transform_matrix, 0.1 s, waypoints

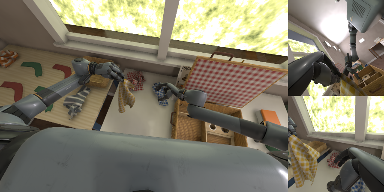R 430 -54 1022, -16 70 -70, 98 22 0, 57, tips 17 10 123, 27 84 125, 6 84 125, -13 40 67. L 440 163 1133, -6 -78 -62, 4 62 -78, 0, tips 14 -38 124, 23 -47 124, 6 -50 125, -14 -43 56. Base. Head 6 63. Camera 113 7 1601, 45 5 -89, 10 -99 0
right matrix: -0.153 0.975 -0.158 0.430 0.683 0.220 0.696 -0.054 0.714 -0.002 -0.700 1.022; gripper: 0.057; thumb: 0.017 0.010 0.123; index: 0.027 0.084 0.125; middle: 0.006 0.084 0.125; ring: -0.013 0.040 0.067
left matrix: -0.997 0.044 -0.064 0.440 0.078 0.623 -0.778 0.163 0.006 -0.781 -0.624 1.133; gripper: 0.000; thumb: 0.014 -0.038 0.124; index: 0.023 -0.047 0.124; middle: 0.006 -0.050 0.125; ring: -0.014 -0.043 0.056
base: 0.000 0.000 0.000
head: 0.101 1.098

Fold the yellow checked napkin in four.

right matrix: -0.153 0.975 -0.158 0.429 0.683 0.220 0.696 -0.054 0.714 -0.002 -0.700 1.022; thumb: 0.016 0.010 0.123; ring: -0.013 0.041 0.066
left matrix: -0.998 0.038 -0.058 0.440 0.069 0.622 -0.780 0.163 0.006 -0.782 -0.623 1.132; thumb: 0.020 -0.063 0.115; index: 0.023 -0.039 0.120; middle: 0.006 -0.042 0.119; ring: -0.013 -0.042 0.056
base: 0.000 0.000 -0.001
head: 0.088 1.095
